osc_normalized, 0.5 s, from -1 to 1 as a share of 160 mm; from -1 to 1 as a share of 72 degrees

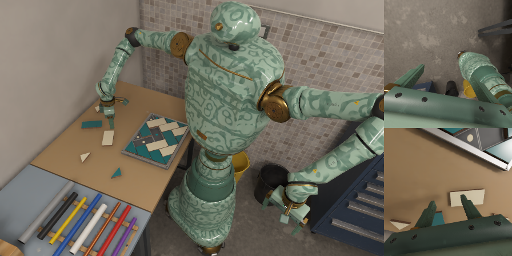R 330 -452 864, 1 3 -100, 49 87 3, 59. L 212 441 997, 0 0 -100, -1 -100 0, 110. Base. Camera 771 495 1808, -54 -48 -69, -72 69 8

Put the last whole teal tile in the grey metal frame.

[0.201, -0.474, -0.052, -0.016, 0.013, -0.037, -0.08, 0.000, 0.000, 0.000, 0.000, 0.000, 0.000, -1.00, 0.000, 0.000, 0.000]
